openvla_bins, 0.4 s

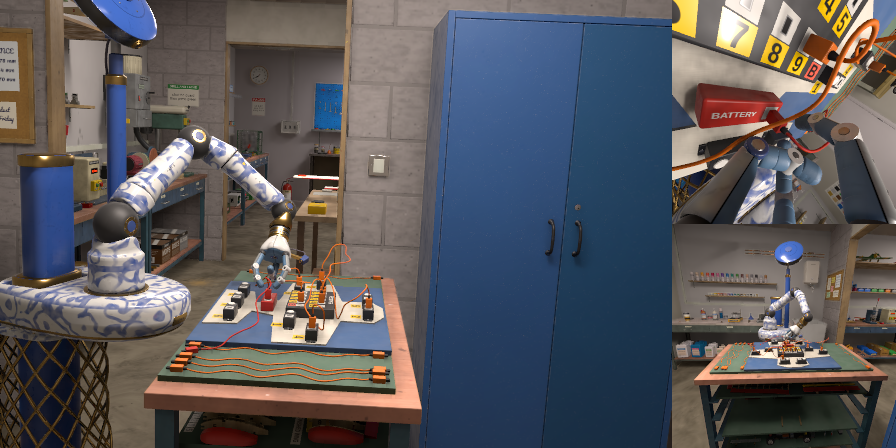R -184 169 1803, -12 83 -54, -5 -55 -83, 33, tips 0 28 102, 20 11 147, -20 11 147. Base. Camera 555, 4 -99 -15

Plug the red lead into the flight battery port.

128 128 128 128 128 128 2 128 128 128 115 120 122 142 121 121 128 128 128
